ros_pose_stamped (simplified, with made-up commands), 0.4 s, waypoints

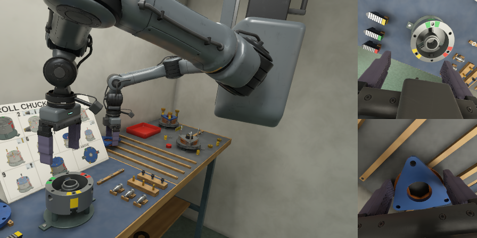R 580 -253 888, 0 0 -100, -71 71 0, 90. L 447 294 1074, 0 0 -100, 0 -100 0, 94. Base. Camera 47 815 1376, 19 -94 -28, -96 -23 14
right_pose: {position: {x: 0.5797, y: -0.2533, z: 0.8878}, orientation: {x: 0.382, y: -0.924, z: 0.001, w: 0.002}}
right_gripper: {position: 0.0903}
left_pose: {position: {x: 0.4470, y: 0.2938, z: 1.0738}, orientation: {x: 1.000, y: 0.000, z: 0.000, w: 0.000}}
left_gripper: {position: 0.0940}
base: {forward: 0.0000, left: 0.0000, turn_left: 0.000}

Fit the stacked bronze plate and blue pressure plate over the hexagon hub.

right_pose: {position: {x: 0.4549, y: -0.3240, z: 0.9343}, orientation: {x: 0.382, y: -0.924, z: 0.000, w: 0.001}}
right_gripper: {position: 0.0804}
left_pose: {position: {x: 0.4470, y: 0.2935, z: 1.0740}, orientation: {x: 1.000, y: 0.000, z: 0.000, w: 0.000}}
